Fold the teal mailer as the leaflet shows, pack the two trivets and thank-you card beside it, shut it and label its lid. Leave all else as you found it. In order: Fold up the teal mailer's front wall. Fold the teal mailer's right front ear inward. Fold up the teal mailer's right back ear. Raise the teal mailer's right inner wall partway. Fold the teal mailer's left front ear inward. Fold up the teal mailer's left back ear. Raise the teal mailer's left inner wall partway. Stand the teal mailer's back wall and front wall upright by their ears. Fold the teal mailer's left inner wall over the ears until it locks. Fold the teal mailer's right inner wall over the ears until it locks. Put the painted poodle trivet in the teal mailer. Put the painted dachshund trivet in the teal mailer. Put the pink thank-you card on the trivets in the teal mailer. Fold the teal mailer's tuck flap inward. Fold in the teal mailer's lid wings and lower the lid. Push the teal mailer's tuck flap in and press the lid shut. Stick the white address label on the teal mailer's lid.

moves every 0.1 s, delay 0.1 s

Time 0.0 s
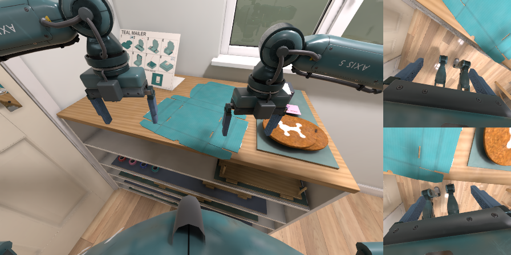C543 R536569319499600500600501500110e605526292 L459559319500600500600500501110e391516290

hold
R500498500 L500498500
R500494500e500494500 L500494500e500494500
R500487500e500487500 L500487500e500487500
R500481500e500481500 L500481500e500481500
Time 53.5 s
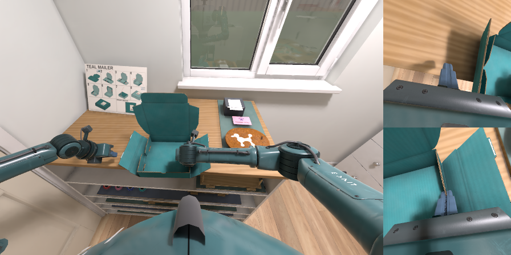C543 R496638351502582558600501494002e566578302 L410632345518587546598482496000e368559257

Re497500501 L533498522495499497500e515512531
L540490520496500495500
L534483510498500494515
L525483503500500493500
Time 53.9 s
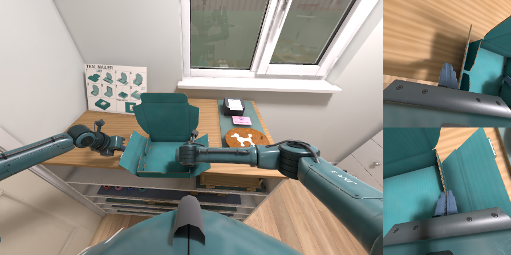C543 R496637351502582558600501494002e566577302 L422629351522588542597477497000e372562266

L519488501500500493530
L515495500500500494500
L516498500500500494528
L516500501500500495500
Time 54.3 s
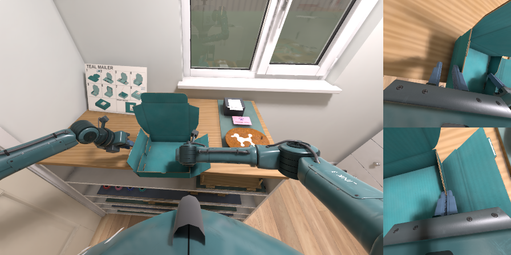C543 R496637351502582558600501494002e566577302 L430624351530586542595468498031e373563267

L516502501500500495523
L515505501500500494500
L514508500500500493507
L515510500499501492500
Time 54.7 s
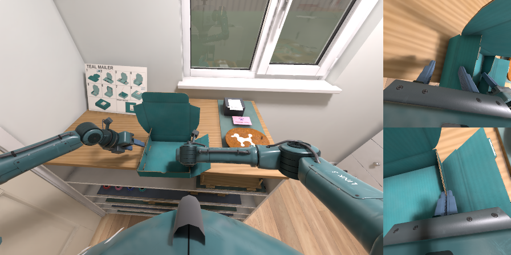C543 R496637351502582558600501494003e567577302 L436626351536583542592461498058e374565268

L516510500499501492487
L519508499500501493500
L520508499500501496486
L515512499499501504500
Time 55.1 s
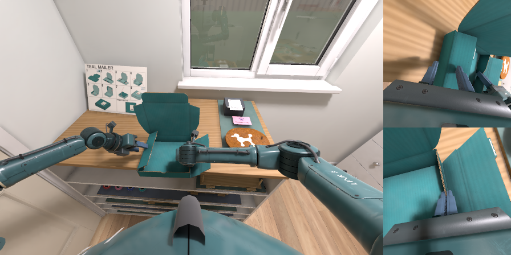C543 R496638351503581558600501494002e566577302 L441628351544579542588452498039e375567269

L508518499499501513500
L504521499499501518500
L502520499499500520500
L500519499499499521500
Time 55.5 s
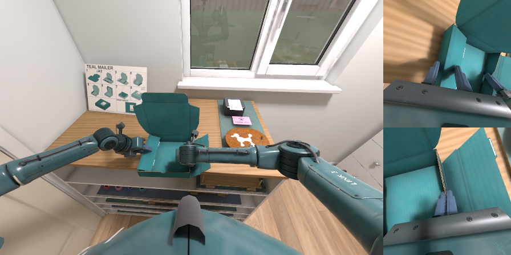C543 R496638352503581558600501494003e566578302 L444633351530586542595468497037e379570273

L500517499499500522504
L499514499500500522500e518505519
L498512500500499522503e519504519
L496510500500499522500
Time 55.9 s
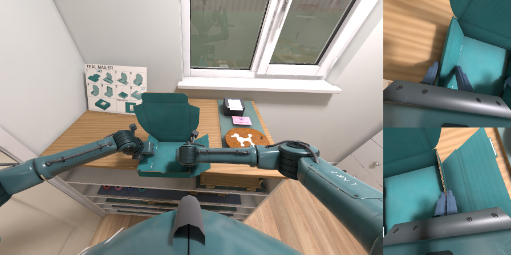C543 R496638351503581558600501494002e566578302 L445638351504590543600497497045e386573280

L495507500499500520494
L494505500499500513500
L492502501500499506460
L491502501500499502490
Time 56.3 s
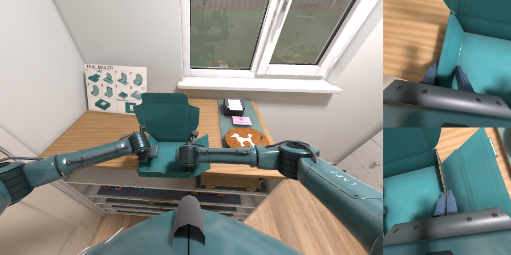C543 R496638351503581558600501494002e566578302 L444640351485589542598518497038e392575285

L491503501500500501490
L492503501500500499490
L492503501500499497490
L493504501500499494490
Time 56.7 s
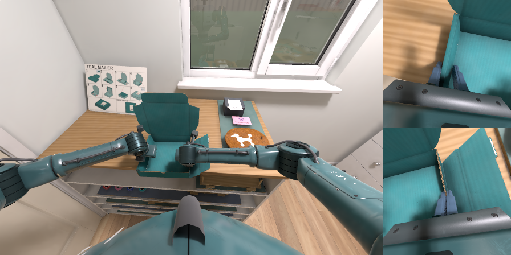C543 R496638351503581558600501494002e566578302 L442640351488590543599515496025e391574284

L496505501500499491490
L497505501500499491490
L497504501499499493491
L497504501499499497494
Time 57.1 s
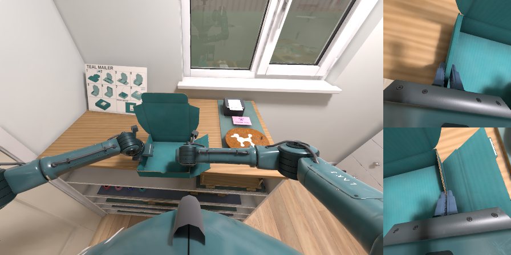C543 R496638352503581558600501494002e566578302 L442640351500590543600502497011e387574281

L498504501500499500495
L498504501500499501495
hold
hold
L499508501500499500505
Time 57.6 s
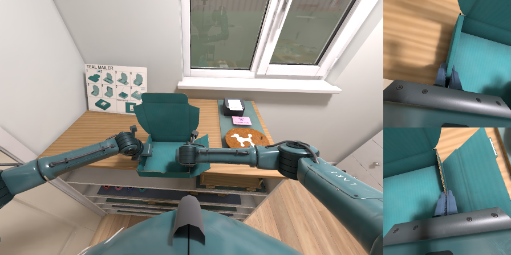C543 R496638352503581558600501494002e566578302 L442640351501591542600501497009e386574280

L499511501
L499512500
L499510500500499500511
L499501500
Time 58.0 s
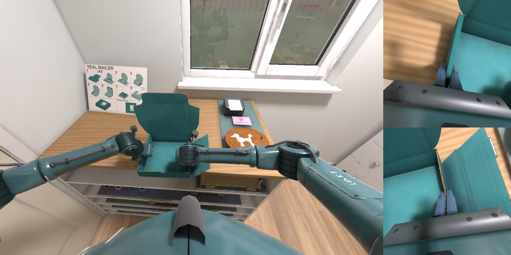C543 R496638352503581558600501494002e566578303 L442640352501591543600501497009e386574281

L501482502
L501463502500500504500e497484508
L501454501500500508500e499480513
L501468501500500507500
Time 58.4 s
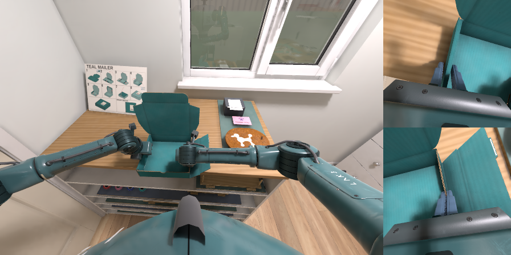C543 R496638351503581558600501494002e566578302 L442634351499591542600503497020e386571281

L500489500
hold
L500501501500500500480
L500501501
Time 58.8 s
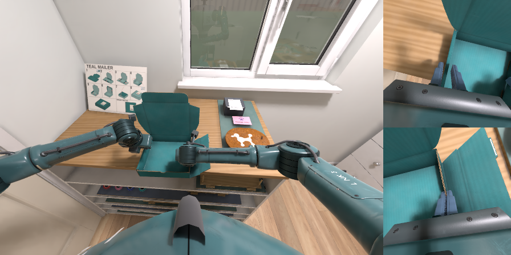C543 R496638351503581558600501494002e566578302 L442626351493590542600509497020e386568283

hold
hold
L500503501
L500512501
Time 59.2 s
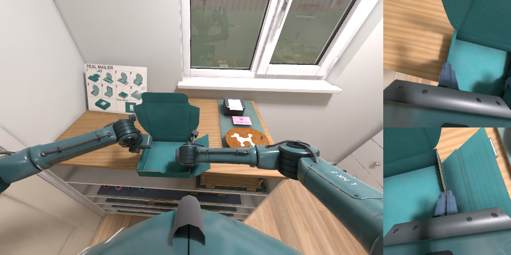C543 R496638351503581558600501494002e566578302 L442626351493590542600509497000e386568284

L500520500
L500516500
L499513500
hold
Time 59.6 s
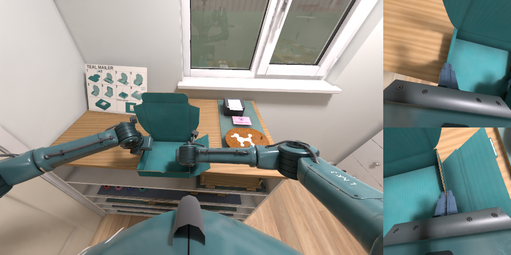C543 R496638352503581558600501494002e566578303 L442628352493590544600509497000e386569284

hold
hold
R501504500499500499512
R501499500 L499511500
R502482499 L499501500498500495500
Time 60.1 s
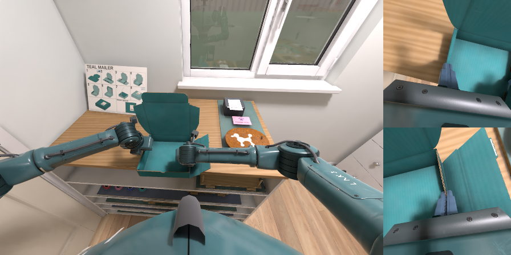C543 R496638352503581558600501494007e566578303 L442628351493590544600509497000e386569284

R504462500499501500489 L502492500498500491540
R509454496498501502500e518478507 L519495500495500493540
R517457491497500503500 L535506500493500497540
R529470488497500505500 L535527501494500500539
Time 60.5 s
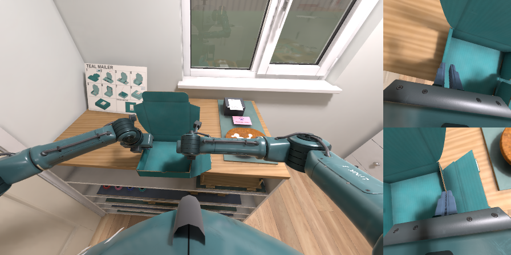C543 R499623350502583556600502494000e571572304 L447627351501592539600500497015e386569283

R537483487496500505500 L521541500496500500500
R542494487496500505500 L508538499
R545501487496500505500 L502527499500500500500
R543509488496500505500e546493474 L500514500
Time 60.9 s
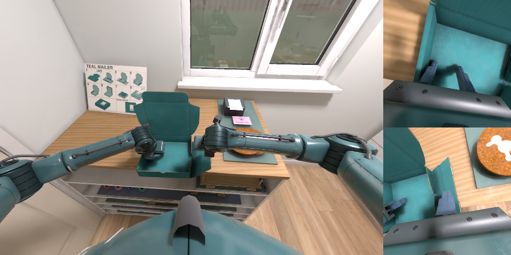C543 R515616344495585552599509494000e588568299 L455641351501594534600500497050e396576287

R535517490496500505500 L500507500
R520531494497500504500
R508540497497499504500
R501529499
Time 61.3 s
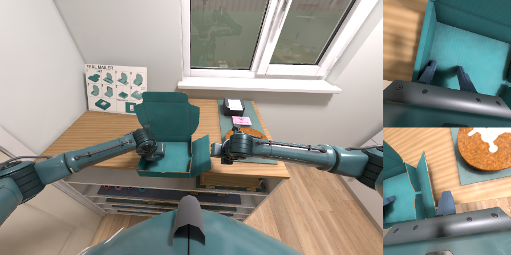C543 R527625341489587549599516493000e602568289 L455642351500594535600501497050e396577288

R500511500
hold
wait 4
R499501502
hold
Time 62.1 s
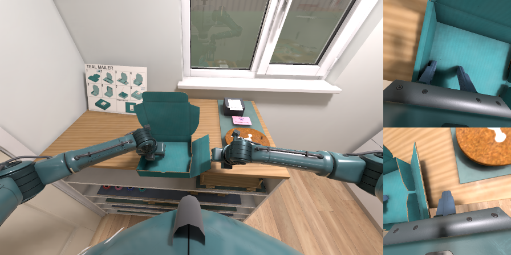C543 R527630340488587548598517494000e603571287 L455642351500594535600501497050e396577288

hold
hold
R493500510499500501500
R485500519497500502500
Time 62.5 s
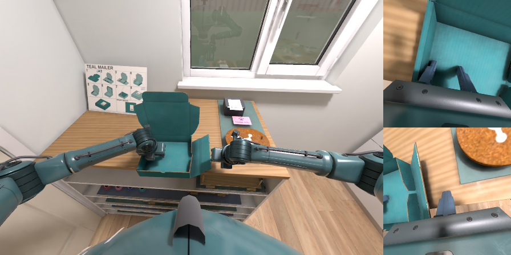C543 R527630341488587548598517494000e603571288 L455642351500594535600501497050e396577288

R481501524496500503500
R480499522497499503500
R476491516498499504500
R472484510500500506515e485496512
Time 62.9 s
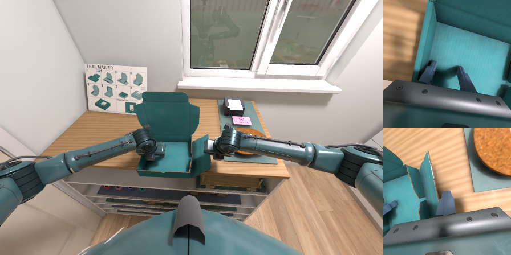C543 R519629350483588544597521494000e596571293 L455642351500594535600501497050e396577288

R475484506501500507500
R480489503500500507529
R484495502500500506500
R484498502500500506526
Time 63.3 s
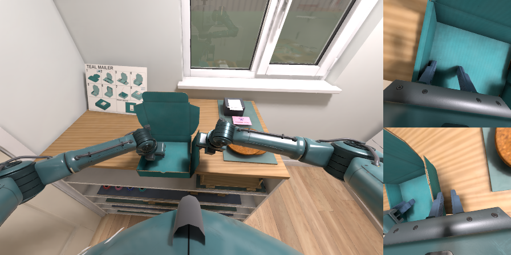C543 R509623352475586544595531494023e591571296 L455642351500594535600501497050e396577288

R484501502500500505500
R484503502500500505521
R485505501501500506500
R485507501501500508508
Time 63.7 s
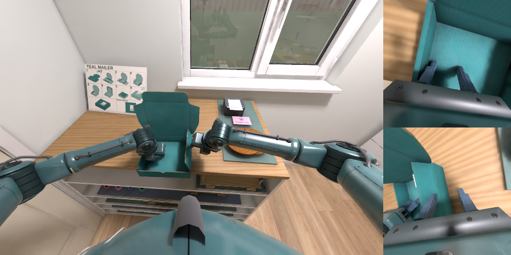C543 R503624352469584544593537493056e588573297 L454642351500594535600501498050e396577288

R483508500500499508500
R481508500500499508486
R479507500500499507500
R481508500500499504481
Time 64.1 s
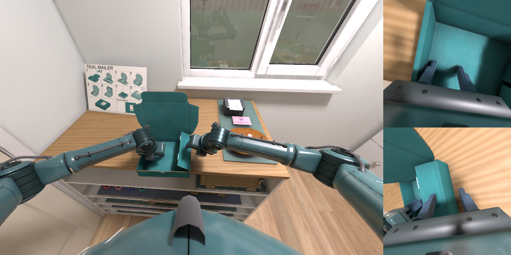C543 R498627353461580545588546494051e587577295 L454642351500594535600501498050e396577288

R487512499499499496500e485502507
R494518499499499487500e478498512 Le500499501
R498520500499500481500
R500519500499500479500
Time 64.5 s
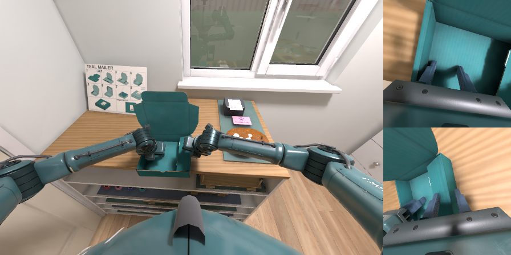C543 R494630353468583545592539494038e581577298 L454642352500594535600501498050e396576288

R502518501498500479500
R502516501498500478503
R502513501499500478500
R503510501499500478505
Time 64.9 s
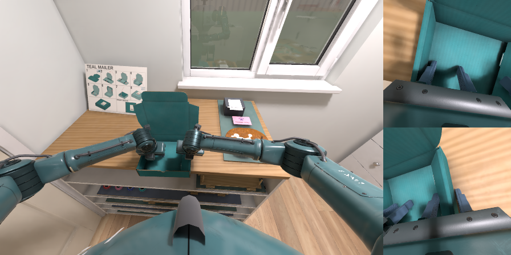C543 R493636353492590543599511494041e569576303 L454642352500594535600501498050e396576288

R505508501499501478500e464492507
R505505501499501479493
R506504501499500486500
R507503501499500494460
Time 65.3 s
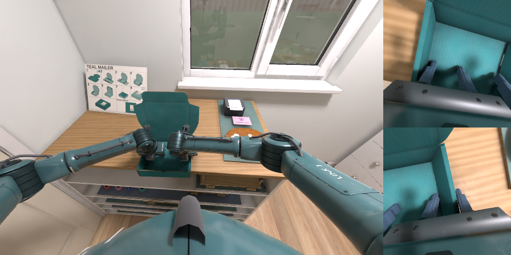C543 R494638352518589542598483494040e554574305 L455642351500594535600501498050e396576288

R509503501
R510503500
R509504500500501500500
R505506500499501502500
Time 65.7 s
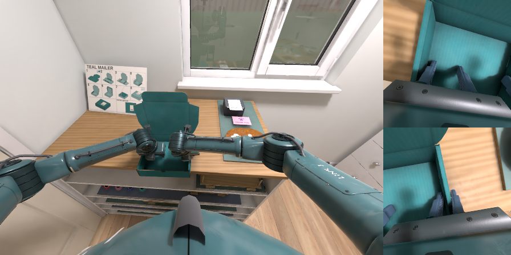C543 R496638353517589542599484494016e555573306 L455642352500594535600501497050e396576288

R503506500499501505500
R502507500500501508500
R502507500500501507500
R502506500500501505500
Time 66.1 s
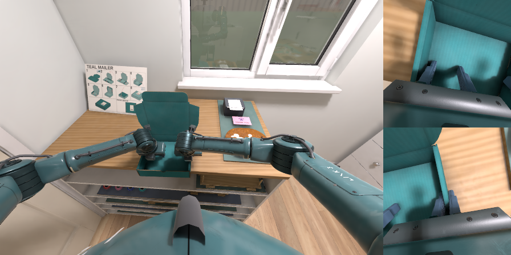C543 R496638353505590543600497494010e562575305 L455642352500594535600501497050e396576288

hold
R503506500499501499500
hold
hold
hold
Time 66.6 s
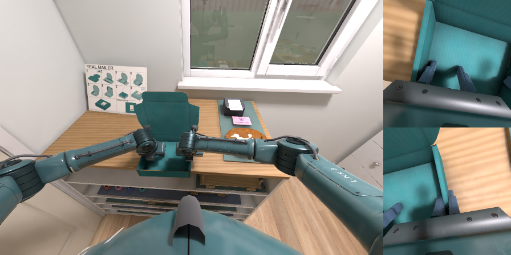C543 R496638353502590543600501494009e564575304 L455642352500594535600501497050e396576288

R502510500499501499506
R501514500
hold
R501511500499501499510
